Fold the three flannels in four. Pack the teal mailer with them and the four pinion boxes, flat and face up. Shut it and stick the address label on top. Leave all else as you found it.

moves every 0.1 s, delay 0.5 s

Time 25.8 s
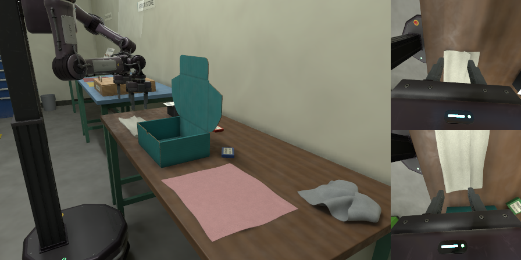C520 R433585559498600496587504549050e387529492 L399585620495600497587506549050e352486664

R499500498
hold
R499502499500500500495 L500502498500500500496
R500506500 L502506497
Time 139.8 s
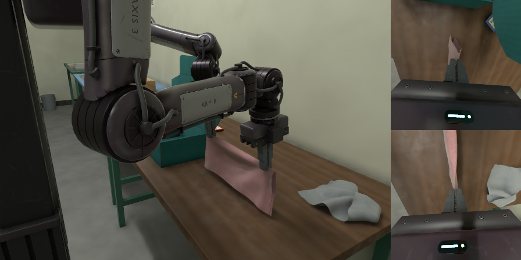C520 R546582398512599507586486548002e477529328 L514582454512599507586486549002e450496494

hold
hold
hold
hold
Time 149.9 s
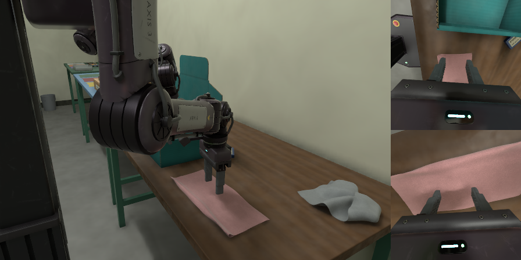C520 R514606415500600500463500593064e480530334 L486586454516598508586482548042e411504490

R499508500500497500500
R499507499500497500500
R499505499
R500502500
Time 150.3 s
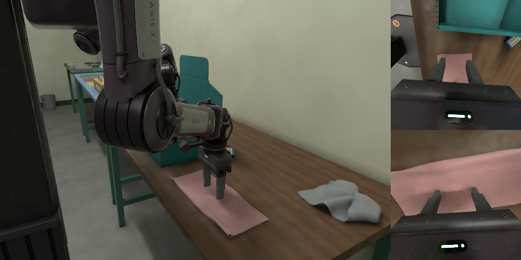C520 R514611416500600500456500590064e481530335 L486586454516598508586482548042e411504490

R499502499
hold
R500502498500499500493
hold
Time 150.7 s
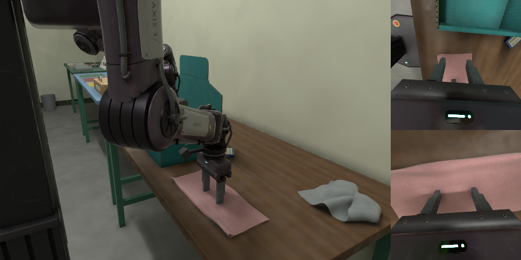C520 R514615416500600500452500588064e482530337 L486586454516598508586482548042e411504490

hold
R499502498500501500504
hold
R500502498500500500500
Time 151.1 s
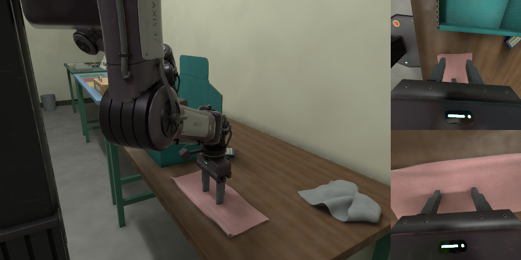C520 R514615416500600500452500588064e482530337 L485586454516598508586482548042e411504490

R500502498500500500494
hold
hold
hold
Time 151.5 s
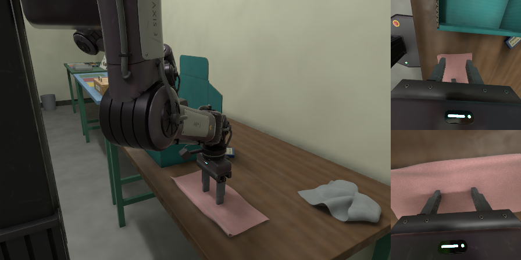C520 R514615416500600500451500587058e482530337 L485586454516598508586482548042e411504490

hold
hold
R500502498500500500494
hold
R500502498500500500494
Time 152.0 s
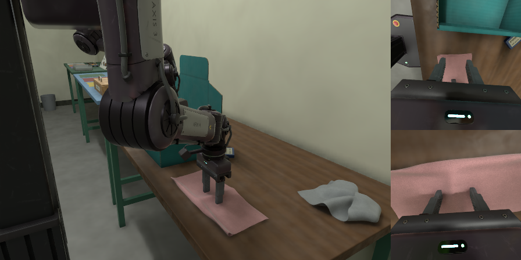C520 R514615417500600500451500587052e482530337 L485586454516598508586482548042e411504490

hold
R500502497500500500493
hold
hold
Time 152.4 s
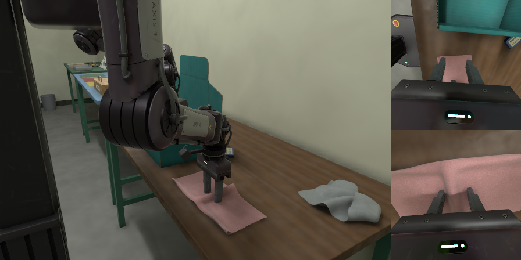C520 R514615417500600500451500587046e482530337 L485586454516598508586482548042e411504490

R499502497500500500495
hold
hold
R499502498499500500493
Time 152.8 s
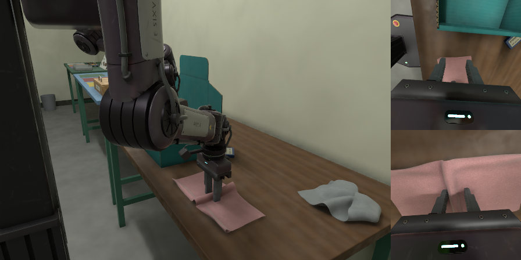C520 R514615417500600500451500587034e482530337 L485586454516598508586482548042e411504490

hold
hold
R500502498500501501494
hold
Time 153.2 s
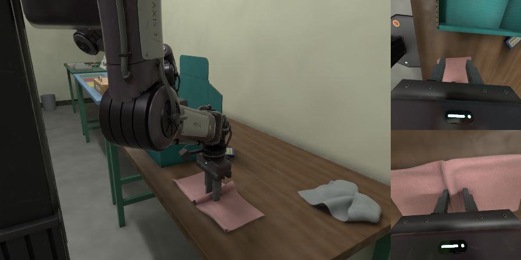C520 R514615417500600501451500587029e482530337 L486586454516598508586482548042e411504490

R500502497500500500500
R500502497500500500494
hold
hold
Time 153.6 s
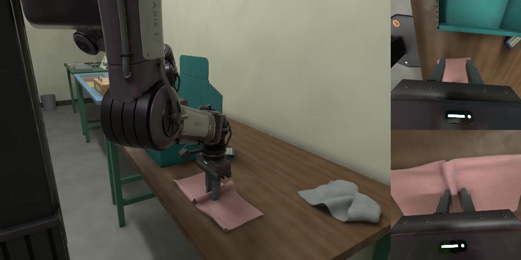C520 R514615417500600500451500587022e483530337 L485586454516598508586482548042e411504490

R500502497500500500494
hold
hold
R499502498500500500494
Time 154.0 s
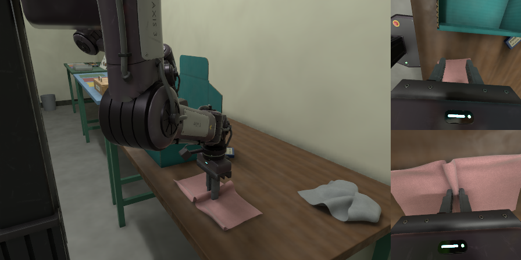C520 R514615417499600500451500587013e482530337 L485586454516598508586482548042e411504490

R499502498500500500494
hold
hold
hold
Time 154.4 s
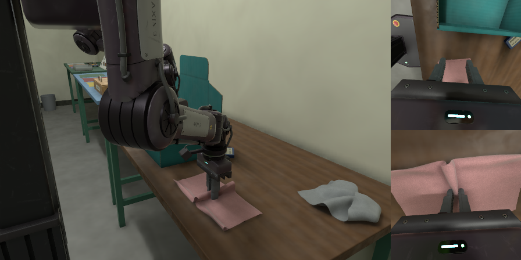C520 R514615417499600500451499587011e482530337 L485586454516598508586482548042e411504490

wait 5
R499498498
R499493498
R500489498
R500486498
R499483498
R499481499
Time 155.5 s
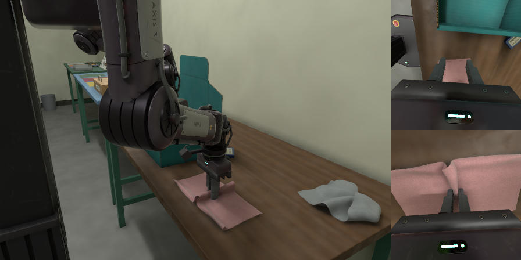C520 R514615417500600500451500587010e482530337 L485586454516598508586482548042e411504490

R499481499
R499481498
R499482498
R499483498
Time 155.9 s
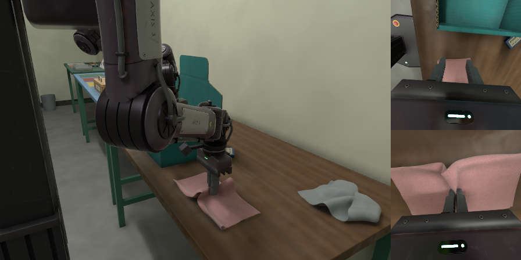C520 R514611416499600500451499587004e481530335 L486586454516598508586482548042e411504490

R499483498
R498483498501500500500
R497483497502500501500
R497482496503500502500
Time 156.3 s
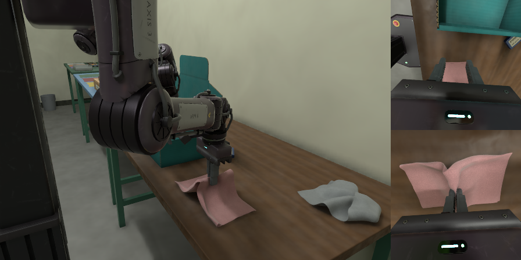C520 R513602416499600500451499587004e480530334 L485586454516598508586482548042e411504490

R496482496504500502500
R495483495504500502500
R495483495504500503500
R495483496504500503500
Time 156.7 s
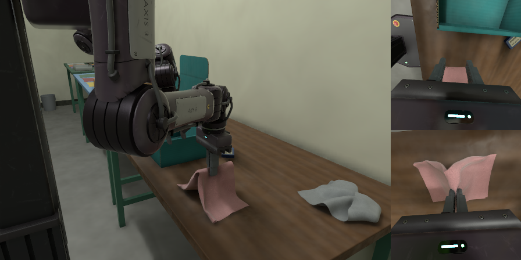C520 R513595416499600501451499587004e479529332 L486586454515598508586482548042e411504490

R495485497504500502500
R496487496504500502500
R496489496503500502500
R498491496502501501500
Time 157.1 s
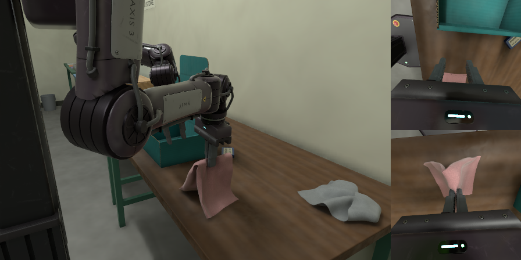C520 R511587414496600506451493587004e472529330 L486586454516598508586482548042e411504490

R499495498
R499498498501500500500
hold
R500500499
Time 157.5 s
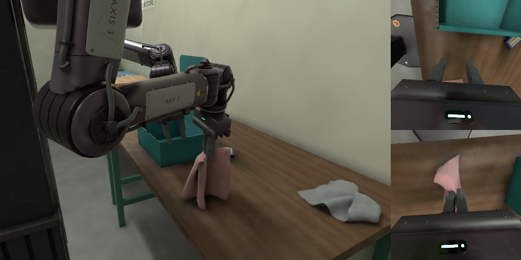C520 R509580413493599513451485586004e464527330 L485586454515598508586482548042e411504490

hold
hold
hold
hold
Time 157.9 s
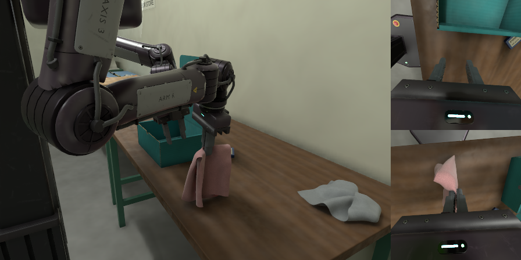C520 R509578413492599515452483586004e462527330 L486586454516598508586482548042e411504490

hold
hold
hold
hold
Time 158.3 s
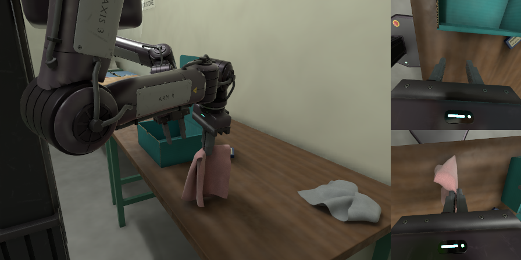C520 R509578413492599515452483586004e462527330 L486586454516598508586482548042e411504490

hold
hold
hold
hold
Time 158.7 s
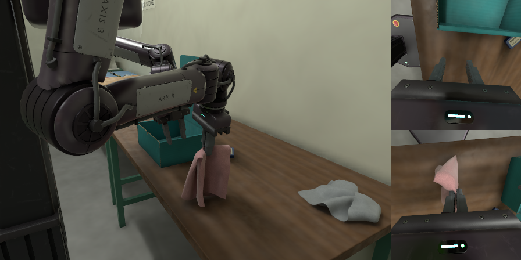C520 R509578413492599515452483586004e462527330 L486586454516598508586482548042e411504490

hold
hold
hold
hold
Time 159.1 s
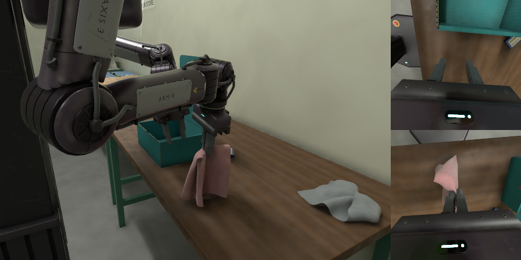C520 R509578413492599515452483586004e462527330 L486586454516598508586482548042e411504490

hold
hold
hold
hold
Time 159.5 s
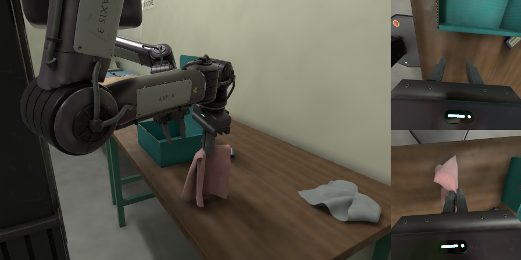C520 R509578413492599515452483586004e462527330 L486586454516598508586482548042e411504490

hold
hold
hold
hold
